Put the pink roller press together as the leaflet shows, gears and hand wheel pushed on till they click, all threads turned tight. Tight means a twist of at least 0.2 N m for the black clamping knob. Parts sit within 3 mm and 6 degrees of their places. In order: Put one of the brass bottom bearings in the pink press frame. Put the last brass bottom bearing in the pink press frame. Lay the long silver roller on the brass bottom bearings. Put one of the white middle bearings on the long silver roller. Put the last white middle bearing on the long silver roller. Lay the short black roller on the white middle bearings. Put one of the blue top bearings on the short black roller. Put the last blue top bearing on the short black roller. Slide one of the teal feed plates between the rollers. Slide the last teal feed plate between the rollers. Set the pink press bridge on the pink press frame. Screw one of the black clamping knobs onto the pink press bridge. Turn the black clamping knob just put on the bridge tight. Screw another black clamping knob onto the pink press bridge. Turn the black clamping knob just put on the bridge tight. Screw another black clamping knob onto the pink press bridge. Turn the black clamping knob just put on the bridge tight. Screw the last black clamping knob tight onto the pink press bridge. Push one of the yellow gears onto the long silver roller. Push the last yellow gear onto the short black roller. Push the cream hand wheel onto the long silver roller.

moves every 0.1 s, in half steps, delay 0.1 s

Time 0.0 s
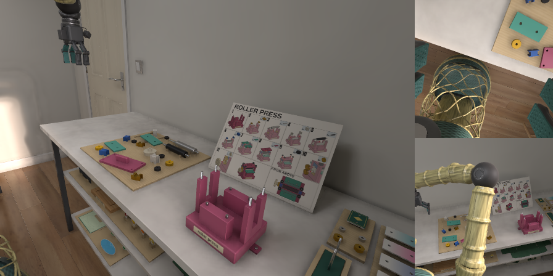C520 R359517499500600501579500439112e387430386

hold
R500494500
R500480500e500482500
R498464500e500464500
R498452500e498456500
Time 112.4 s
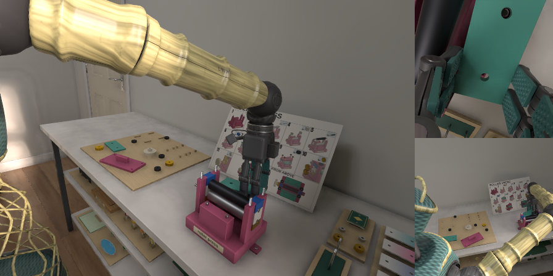C520 R540579378504599490553507584055e442490319

R498510502
R498508500
R500506500
R500504502
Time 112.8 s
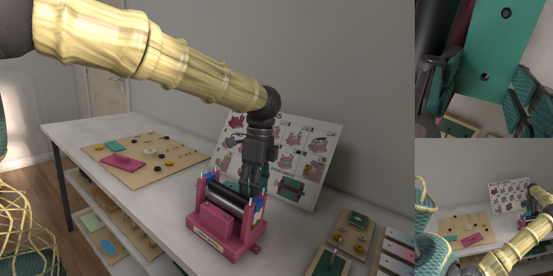C520 R540581378503599489553507584055e442491320

hold
hold
hold
R498500500498502504500
R498500500496504506500
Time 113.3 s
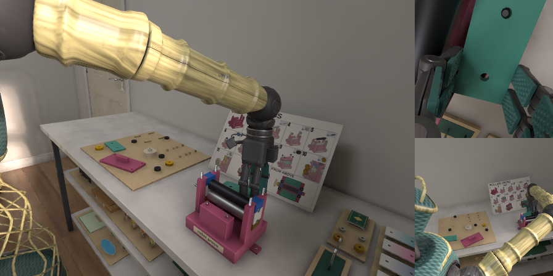C520 R540581378503599489553507584055e442491320

R500500500491504509500
R500500500489506511500
R500498502489506509500
R498498502492504507510
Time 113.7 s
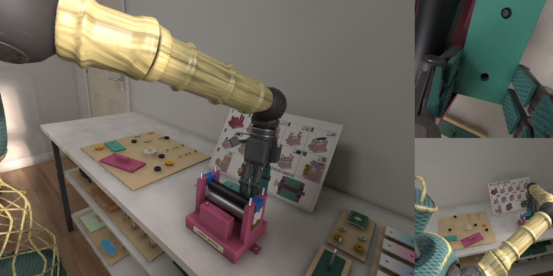C520 R540582378494598482556518581055e445492327

R498498500496502504504
hold
hold
hold
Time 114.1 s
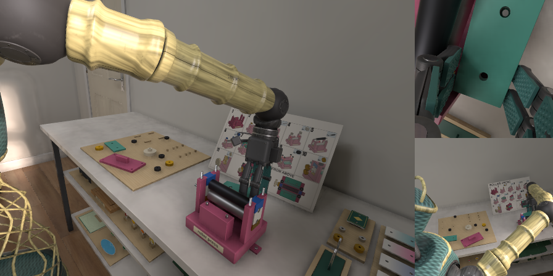C520 R540582378493598481556520580060e445492329

R500496504494500502500
R500494506488500503500
R502492508482500503500
R502492506482502503489
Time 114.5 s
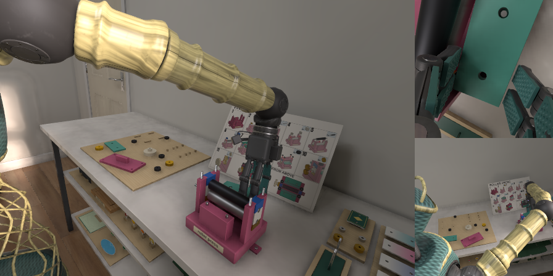C520 R540581378491596475556526579060e446492333

R500494504488506501500
R500498500496510500500
R498500496500512500500
R496500494500510500500e500508492
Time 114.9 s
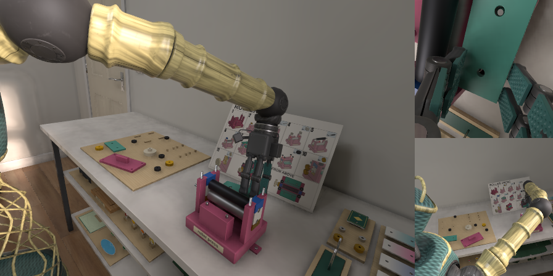C520 R540580379488594469561532573049e447492339

R496500496500510498500
R496500496500510498500
R496498498500508500500
R498500500500506500500
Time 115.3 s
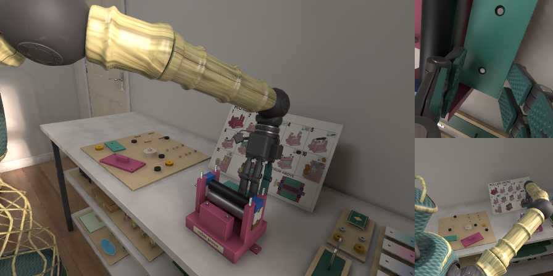C520 R539580378487594470566531569049e447493337

R502502504500500500500
R504504506500492500500
R502502506
hold
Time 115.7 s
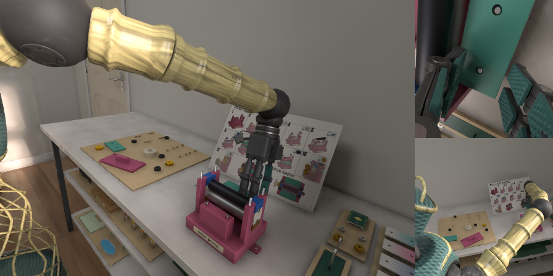C520 R540581378487594470564531570049e447493338

hold
hold
R500486502
R500466502
R498440502
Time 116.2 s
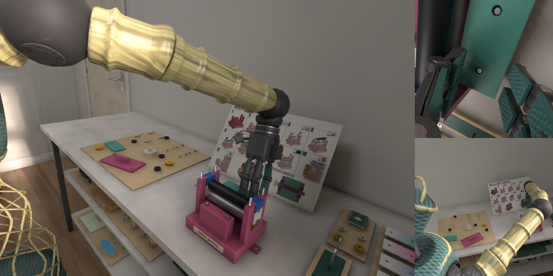C520 R540579379487594470564531570049e447492338

R492422505500500500535e491466491
R477426519502500500500
R456448533
R431474554504502498500
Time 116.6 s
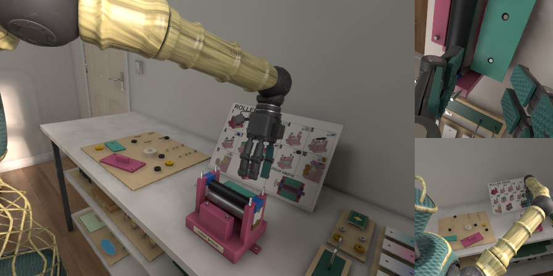C520 R536564381488595471564530570077e444483335

R409492571506502498500e482464469
R399500578506502498500e484472471
R395506580506502498500e485474481
R395514582508502498500e489478489
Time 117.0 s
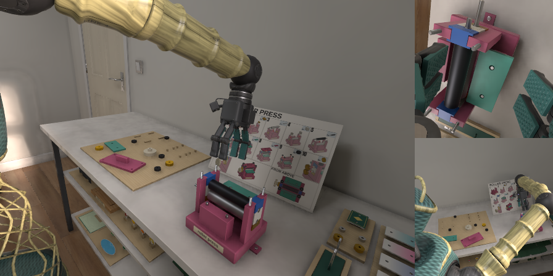C520 R517563397490596474566526571084e440475329

R395518582508502498500e492484496
R395518582508502498500e496486502
R397522580508502498500e499490512
R397522580508504498500e501490520
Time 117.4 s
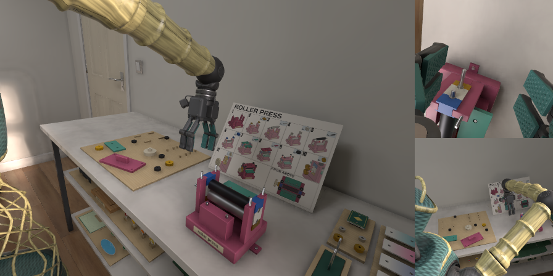C520 R496566412492597479567521571084e439472329

R395522582508504498500e503492524
R395522582508502498500e504492530
R397522582508502498500e504492538
R397522582508502498500e505492546
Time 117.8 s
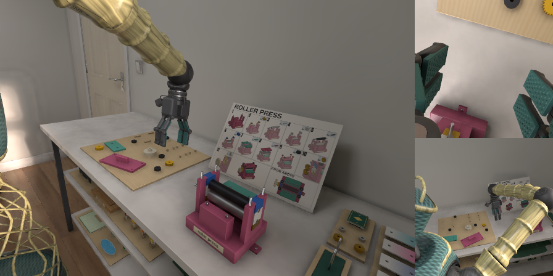C520 R474571430494599484569516571084e439469335

R397522582508502498500e505494552
R395524582508502498500e504494558
R395524582508502498500e504494566
R397522582508502498500e504494572
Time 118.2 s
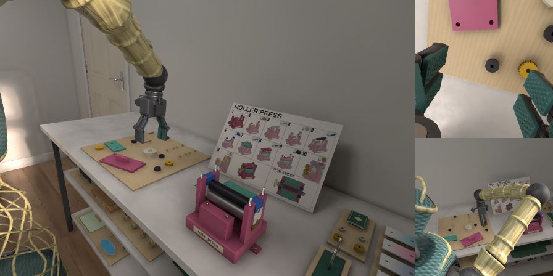C520 R451576447496599489570511571084e439467346

R397522582508502498500e501496578
R397522580508502498500e497496584
R397522580508500497500e495498588
R399520580508500497500e490498594
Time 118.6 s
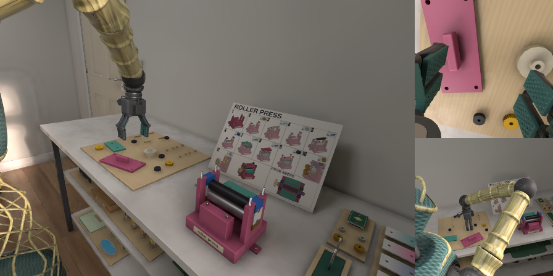C520 R425581467498600495571505570084e439465369

R403524576506502498500e486498597
R422532563506502498500e489508583
R443540545
R471540522504500500500
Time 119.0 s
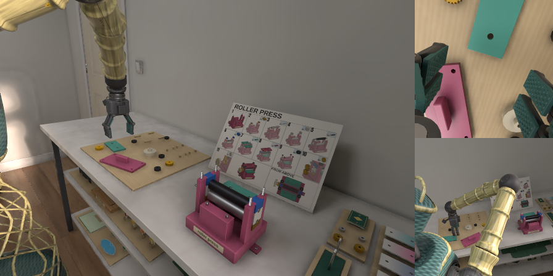C520 R406587482501600499572500570084e436466388

R490534507
R498518502
hold
hold
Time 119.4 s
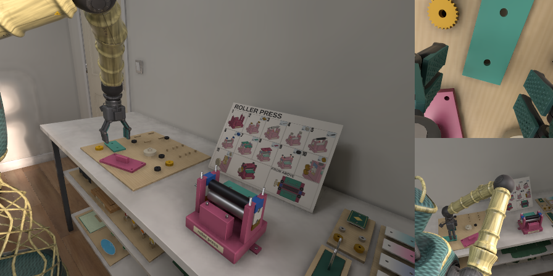C520 R404593484501600500572500570084e436467391

hold
R500510502500500500485
R500524502e505518510
R500536504e509528513
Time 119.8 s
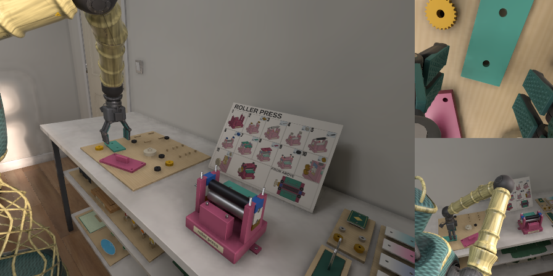C520 R404595484501600500572499570074e436468391

R500542504500500502500
R500534502
R498522500
R498510500
